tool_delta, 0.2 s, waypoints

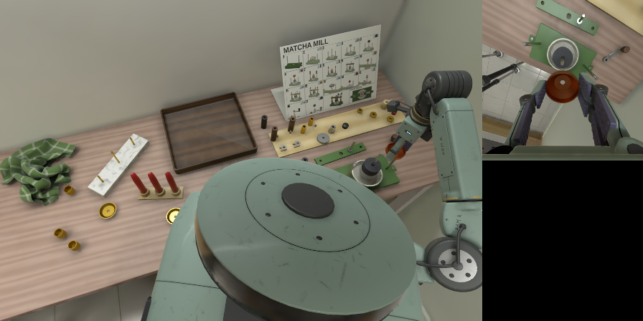R 435 725 460, 0 100 -1, 73 0 68, 51. Base. Camera 941, -1 86 51, 100 1 0

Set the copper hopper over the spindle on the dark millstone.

R516499509500500500498 B500500500
